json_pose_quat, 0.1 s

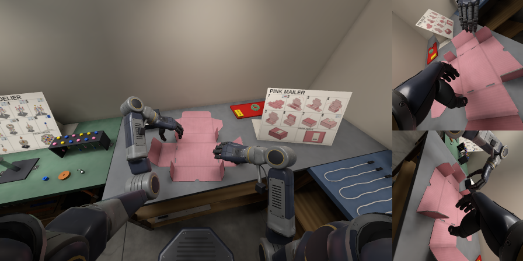R 420 -131 907, 42 3 -91, 23 96 14, 55, tips 15 14 125, 21 83 125, 4 84 125, -13 83 122, -28 85 109. L 538 121 912, 2 -7 -100, -19 98 -7, 60, tips 15 -9 124, 21 -85 125, 4 -84 125, -12 -83 122, -28 -84 109. Base. Head 0 47. Camera 113 0 1423, 68 0 -73, 0 -100 0
{"right": {"position": [0.420, -0.131, 0.907], "rotation": [0.210, 0.131, 0.968, 0.046], "gripper": 0.055, "thumb": [0.015, 0.014, 0.125], "index": [0.021, 0.083, 0.125], "middle": [0.004, 0.084, 0.125], "ring": [-0.013, 0.083, 0.122], "little": [-0.028, 0.085, 0.109]}, "left": {"position": [0.538, 0.121, 0.912], "rotation": [0.006, -0.094, 0.995, -0.037], "gripper": 0.060, "thumb": [0.015, -0.009, 0.124], "index": [0.021, -0.085, 0.125], "middle": [0.004, -0.084, 0.125], "ring": [-0.012, -0.083, 0.122], "little": [-0.028, -0.084, 0.109]}, "base": [0.000, 0.000, 0.000], "head": [0.000, 0.820]}

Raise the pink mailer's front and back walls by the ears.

{"right": {"position": [0.419, -0.130, 0.906], "rotation": [0.231, 0.105, 0.967, 0.036], "gripper": 0.049, "thumb": [0.015, 0.016, 0.125], "index": [0.021, 0.078, 0.125], "middle": [0.004, 0.079, 0.125], "ring": [-0.013, 0.079, 0.122], "little": [-0.028, 0.081, 0.109]}, "left": {"position": [0.554, 0.119, 0.910], "rotation": [0.006, -0.072, 0.997, -0.033], "gripper": 0.052, "thumb": [0.015, -0.014, 0.124], "index": [0.021, -0.080, 0.125], "middle": [0.004, -0.079, 0.125], "ring": [-0.012, -0.079, 0.122], "little": [-0.028, -0.080, 0.109]}, "head": [-0.002, 0.820]}
